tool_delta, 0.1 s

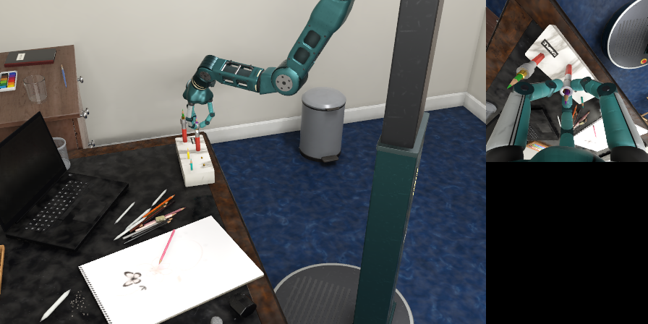R -166 994 1722, -8 100 -3, 53 2 -85, 15, tips 0 -16 150, 13 8 150, -14 8 150. Base. Camera 1145, -1 56 83, 100 1 0

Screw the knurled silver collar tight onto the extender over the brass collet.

R500500503500500500485t500517490i477489485m522490487 B500500500
